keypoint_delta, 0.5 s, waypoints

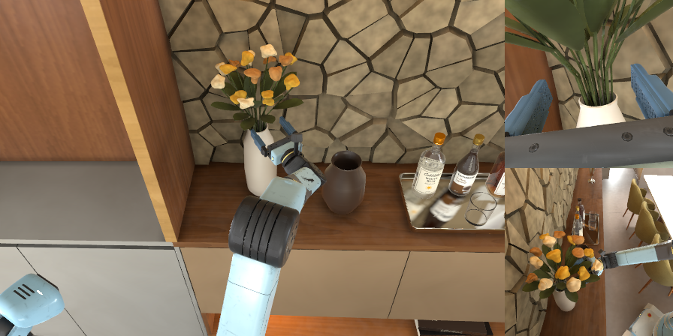R -7 855 1039, -48 -19 86, 88 -5 47, 94. Camera 2097, -5 70 71, 100 7 0

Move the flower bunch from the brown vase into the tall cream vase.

R541506427499501499499501499
